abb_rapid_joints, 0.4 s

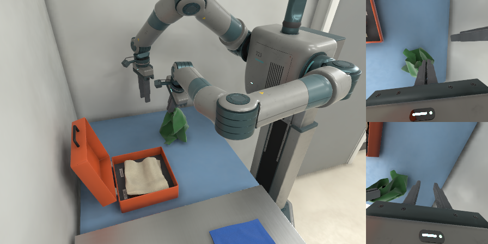R joints 126 -18 136 118 68 48 100, 513 -378 168, 0 0 -100, 5 -100 0, 44. L joints 90 5 -92 107 -95 60 -81, 458 -217 173, -3 -47 -88, -7 -88 48, 3. Torso joints 753. Base. Camera 883 617 749, -42 -71 -57, -87 50 2
T_ROB_R: MoveAbsJ [126.0,-17.8,135.7,117.6,67.9,48.4,100.0], vmax, fine, tool0;
T_ROB_R: g_MoveTo 43.5;
T_ROB_L: MoveAbsJ [89.9,4.7,-92.3,106.8,-95.4,59.7,-81.0], vmax, fine, tool0;
T_ROB_L: g_MoveTo 3.0;
Set_torso [752.5];
Set_base [0.0,0.0,0.0];

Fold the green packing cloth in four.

T_ROB_R: MoveAbsJ [126.2,-17.9,135.6,117.6,67.6,48.7,100.2], vmax, fine, tool0;
T_ROB_L: MoveAbsJ [89.3,9.3,-85.8,111.5,-96.6,51.7,-79.8], vmax, fine, tool0;
T_ROB_L: g_MoveTo 0.9;
Set_torso [750.1];
Set_base [0.1,-0.1,0.0];
